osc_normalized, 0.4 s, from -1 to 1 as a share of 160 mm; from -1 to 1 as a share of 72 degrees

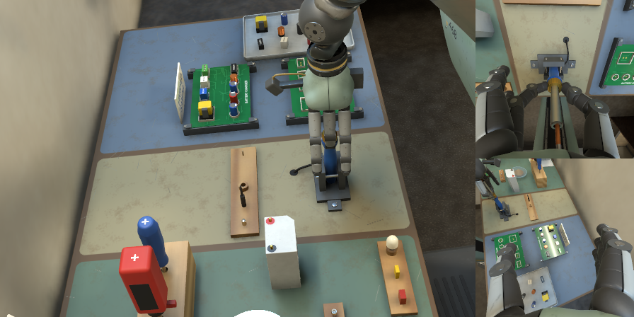R 476 -393 1139, 36 65 -67, 93 -33 17, 126, tips 0 -75 145, 23 74 147, 0 74 147, -23 74 147. L 337 -22 952, 0 -4 -100, -14 -99 4, 18, tips 0 19 144, 23 -78 145, 0 -17 146, -23 -78 145. Camera 454 727 1692, 4 -70 -72, -99 8 -13

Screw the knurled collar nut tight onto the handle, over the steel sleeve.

[0.000, 0.000, 0.000, 0.000, 0.000, 0.000, -1.00, 0.000, 0.000, 0.000, 0.000, 0.000, 0.000, 0.000, 0.000, 0.000, 0.000, 0.000, 0.000, 0.000, 0.000, 0.000, -0.005, -0.008, -0.277, 0.96, 0.000, 0.000, 0.000, 0.000, 0.000, 0.000, 0.000, 0.000, 0.000, 0.000, 0.000, 0.000]
